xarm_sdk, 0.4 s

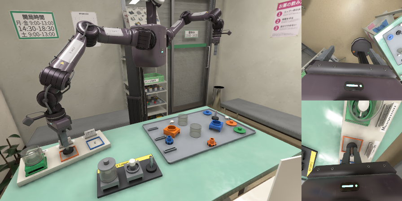R -87 -727 83, 0 0 -100, -97 25 0, 11. L 483 284 376, 0 0 -100, 0 -100 0, 110. Base. Camera 465 -1060 452, -37 86 -35, 93 38 -5
right.set_servo_cartesian([-87.0, -727.3, 83.4, -179.9, 0.1, -104.4])
right.set_gripper_position(85)
left.set_servo_cartesian([482.7, 284.2, 376.4, -179.9, 0.1, 0.0])
left.set_gripper_position(850)
base.move(0.0, 0.0, 0.0)

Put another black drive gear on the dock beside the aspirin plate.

right.set_servo_cartesian([-86.3, -728.9, 75.8, -179.9, 0.1, -104.0])
right.set_gripper_position(54)
left.set_servo_cartesian([482.9, 284.2, 376.3, -179.9, 0.0, 0.0])
base.move(0.0, 0.1, 0.0)
